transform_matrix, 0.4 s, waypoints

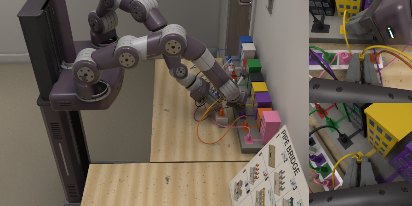R 628 -79 55, 33 58 -74, 87 -50 0, 11. L 538 -95 54, 71 -12 -69, -17 -99 0, 11. Base. Camera 364 -1375 1049, -5 79 -61, 100 3 -5
right matrix: 0.372 0.867 0.332 0.628 0.643 -0.498 0.582 -0.079 0.670 -0.003 -0.742 0.055; gripper: 0.011
left matrix: 0.683 -0.169 0.711 0.538 -0.118 -0.986 -0.120 -0.095 0.721 -0.002 -0.693 0.054; gripper: 0.011
base: 0.000 0.000 0.000

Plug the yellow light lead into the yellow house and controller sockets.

right matrix: 0.381 0.867 0.322 0.628 0.651 -0.498 0.573 -0.078 0.657 -0.009 -0.754 0.046; gripper: 0.000
left matrix: 0.699 -0.172 0.694 0.537 -0.123 -0.985 -0.121 -0.094 0.705 -0.001 -0.709 0.045; gripper: 0.000
